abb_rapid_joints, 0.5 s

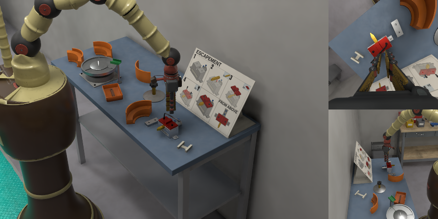R joints 34 35 28 78 0 38 -10, 564 -362 128, 0 0 -100, 41 91 0, 13. Torso joints 389. Base. Camera -356 -1879 1380, 41 71 -58, 86 -51 -1
MoveAbsJ [34.3,35.3,28.1,77.9,0.2,38.4,-10.4], vmax, fine, tool0;
g_MoveTo 13.0;
Set_torso [389.4];
Set_base [0.0,0.0,0.0];

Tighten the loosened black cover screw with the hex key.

MoveAbsJ [33.6,37.0,27.4,75.7,1.1,40.3,-60.7], vmax, fine, tool0;
Set_base [0.0,-0.1,0.0];
